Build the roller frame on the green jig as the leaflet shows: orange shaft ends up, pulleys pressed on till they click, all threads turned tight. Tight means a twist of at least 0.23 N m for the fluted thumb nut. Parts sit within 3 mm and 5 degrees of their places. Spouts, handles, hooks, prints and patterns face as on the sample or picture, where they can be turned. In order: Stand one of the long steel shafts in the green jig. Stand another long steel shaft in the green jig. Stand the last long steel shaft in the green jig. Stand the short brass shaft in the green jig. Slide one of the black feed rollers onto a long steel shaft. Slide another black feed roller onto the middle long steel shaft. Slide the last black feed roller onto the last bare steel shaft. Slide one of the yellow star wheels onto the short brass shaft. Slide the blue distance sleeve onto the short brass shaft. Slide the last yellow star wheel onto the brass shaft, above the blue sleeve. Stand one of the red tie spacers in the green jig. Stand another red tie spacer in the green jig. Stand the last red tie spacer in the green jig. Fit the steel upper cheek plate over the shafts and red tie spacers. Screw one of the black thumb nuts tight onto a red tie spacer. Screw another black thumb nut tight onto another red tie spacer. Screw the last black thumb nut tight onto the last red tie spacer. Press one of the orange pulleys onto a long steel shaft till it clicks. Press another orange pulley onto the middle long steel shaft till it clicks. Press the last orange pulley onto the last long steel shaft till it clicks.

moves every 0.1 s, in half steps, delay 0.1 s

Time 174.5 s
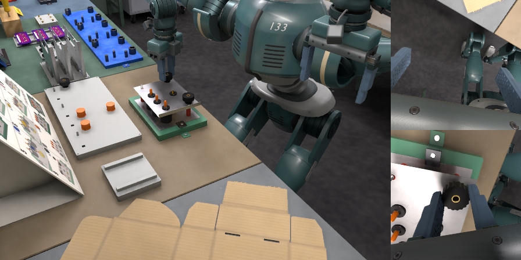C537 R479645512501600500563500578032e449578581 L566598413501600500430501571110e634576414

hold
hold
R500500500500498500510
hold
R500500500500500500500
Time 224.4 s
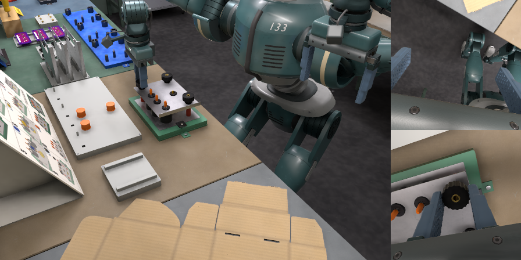C537 R460645502500600500465500594032e445583575 L566598413501600500430501571110e633576414

R501500498500616500500e504488500
R500500500500614500500
R500500500500610500500
R500500500500600500500e504486500
R500500500500574500500
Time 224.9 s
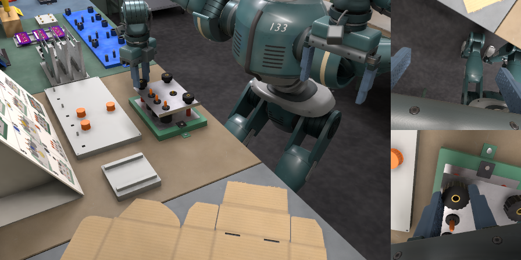C537 R460645502500600500562500578032e446580575 L566598413501600500430501571110e634577414

R500500500500538500500
hold
hold
R500498500499498502510
hold
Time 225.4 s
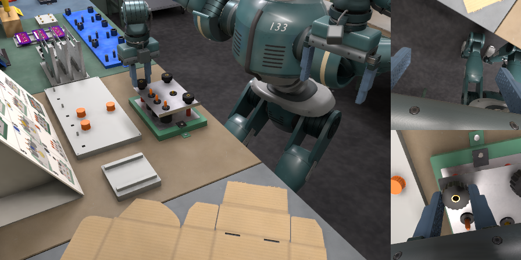C537 R460645502500600500585500553032e447578575 L566598413501600500430501571110e634576414

R500500500500500500500
hold
R500500500500492500500
R500500500500454500500
R500500500500412500500
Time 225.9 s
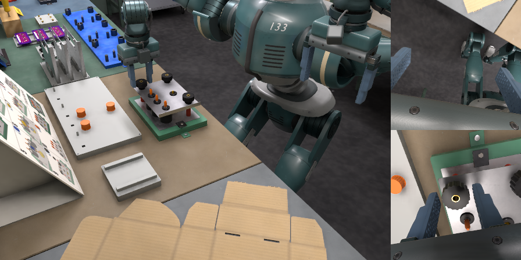C537 R460645502500600500584500555042e447578575 L566598413501600500430501571110e634576414

R500500500500390500500e496510498
R500500500500386500500
R500500500500386500500
R500500500500386500500
R500500500500384500500e497508501
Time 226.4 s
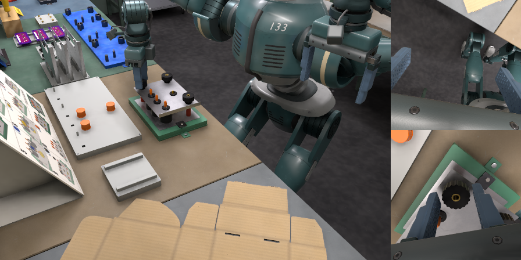C537 R460645502501600500507500600042e445582575 L566598413501600500430501571110e634576414

R500500500500384500500
R500500500500386500500
R500500500500386500500e497508501
R500500500500386500500
R500500500500384500500
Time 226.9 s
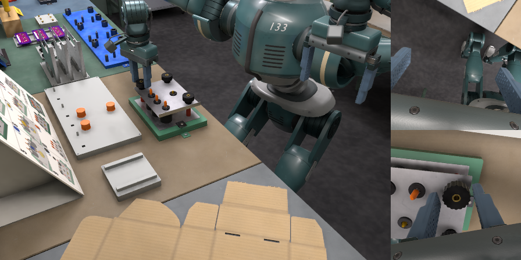C537 R460645502500600500417500556042e444585575 L566598413501600500430501571110e634577414

R500500500500384500500e497508501
R500500500500386500500
R500500500500384500500
R500502500500386500500e497508501
R500500500500384500500
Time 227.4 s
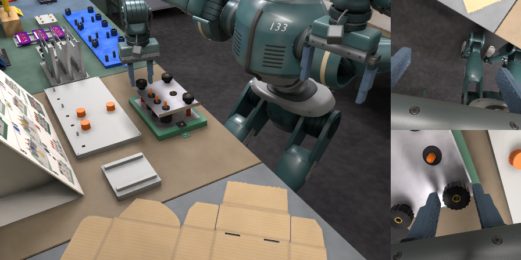C537 R460645502500600500410500457042e444587575 L566598413501600500430501571110e634576414

R500500500500386500500
R500500500500384500500
R500500500500386500500e500502500
R500500500500386500500
R500500500500386500500
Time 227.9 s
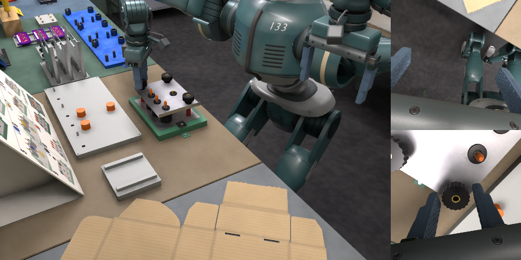C537 R460645502500600499492499400042e443589575 L566598413501600500430501571110e634576414

R500500500500386500500
R500500500500386500500e499504497
R500500500502386501500
R500500500502386501500
R500502500500394500500
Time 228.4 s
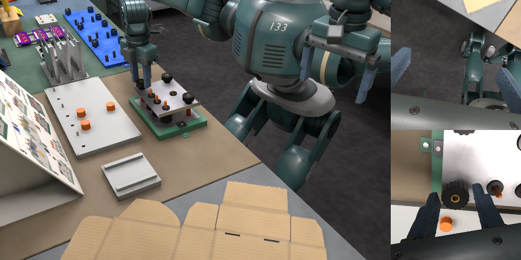C537 R460645501500600499582500442042e443591575 L566598413501600500430501571110e634576414

R500500500500410500500e499504502
R500500500500446500500
R500500500500480500500
hold
R500500500500500500479
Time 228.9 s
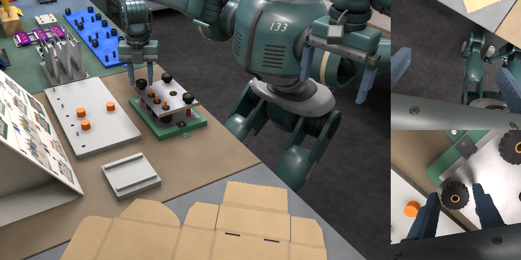C537 R460645501500600500600500503042e442592575 L566598413501600500430501571110e634576414

hold
hold
hold
R502500501500508500500
R502500501500546500500
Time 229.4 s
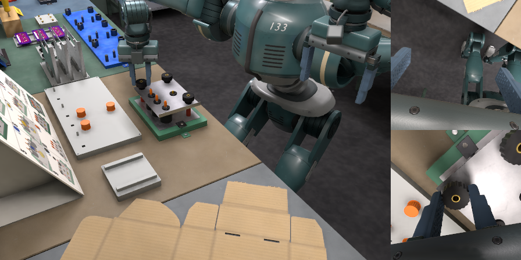C537 R460645502500600500600500503033e442592575 L566598413501600500430501571110e634576414

R502500501500588500500e502492501
R502500501500610500500
R502500501500616500500
R502500501500616500500e503490499
R502500501500616500500
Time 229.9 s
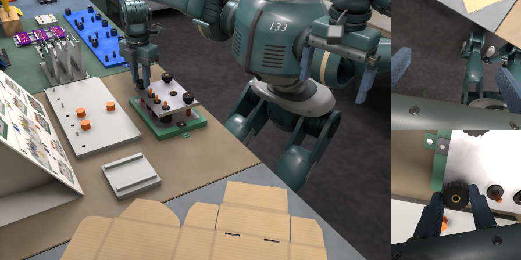C537 R460645502500600500576500435033e442591575 L566598413501600500430501571110e634576414

R502500501500616500500
R502500501500618500500e502492501
R502500501500616500500
R503500499500616500500
R503500499500616500500e503490504
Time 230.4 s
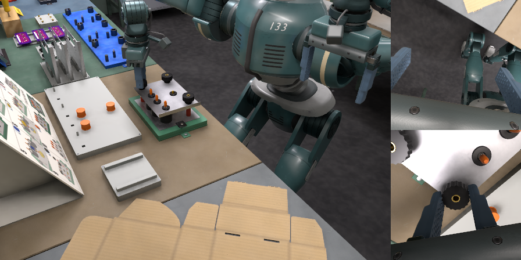C537 R460645502500600500482500402033e443589575 L566598413501600500430501571110e634576414

R503500499499616502500
R503500499499616502500
R501500498499616502500e503488504
R501500498499614502500
R501500498499616502500
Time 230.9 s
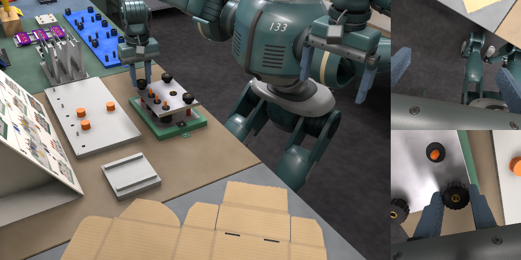C537 R460645502501600500406501465033e444587575 L566598413501600500430501571110e634576414

R501500498499616502500e503490499
R501500498499616502500
R501500498499616502500e504486500
R501500498499616502500
R501500498500616500500
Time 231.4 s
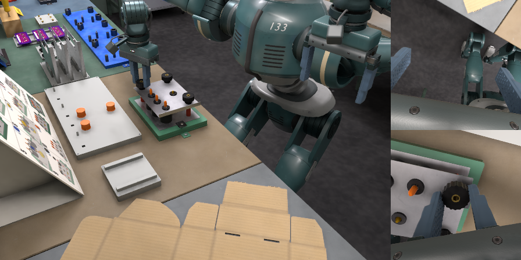C537 R460645502501600500423501564033e445585575 L566598413501600500430501571110e634576414

R501500498500616500500e504488497
R501500498500616500500
R500500500500616500500e506482501
R500500500500616500500
R500500500500614500500
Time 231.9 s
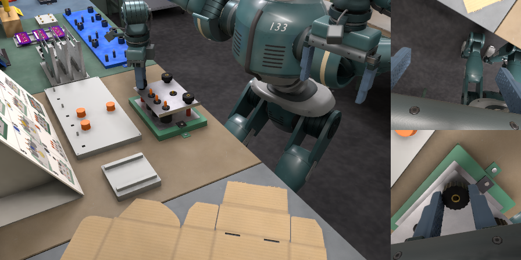C537 R460645502500600499516501599033e446582575 L566598413501600500430501571110e634576414

R501500498500604500500
R500500500500592500500e505486498
R500500500500556500500
hold
hold
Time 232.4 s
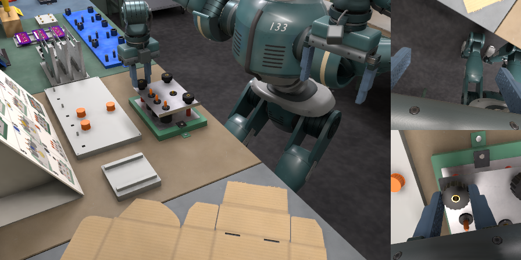C537 R460645502500600500584500554033e447579575 L566598413501600500430501571110e634576414

R500498500500500500500
R500498500500500500510
R500498500500500500509
hold
hold
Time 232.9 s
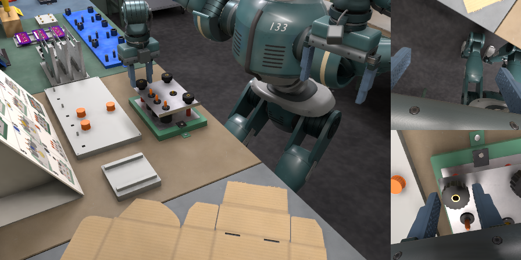C537 R460645502500600499585500553043e447578575 L566598413501600500430501571110e634576414

R500502500500494500500
R500502500500460500500
R500500500500422500500
R500500500500402500500
R500500500502398501500e496508498
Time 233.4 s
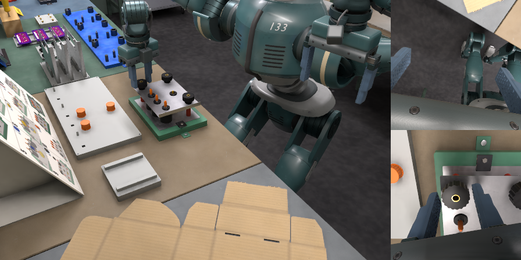C537 R460645502500600499566500575042e446580575 L566598413501600500430501571110e634576414

R500500500502398501500
R500500500500398500500
R500500500500398500500e496508503
R500500500500400500500
R500500500500400500500
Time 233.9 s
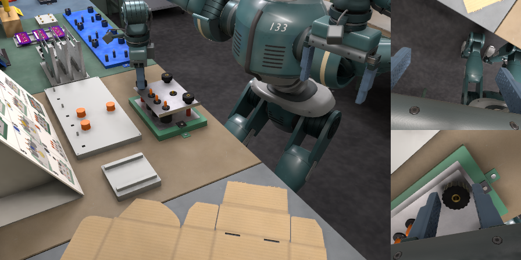C537 R460645502500600500480500598042e445583575 L566598413501600500430501571110e634576414

R500500500500398500500
R500500500500398500500e498506499
R500500500500400500500
R500500500500408500500
R500502500500422500500
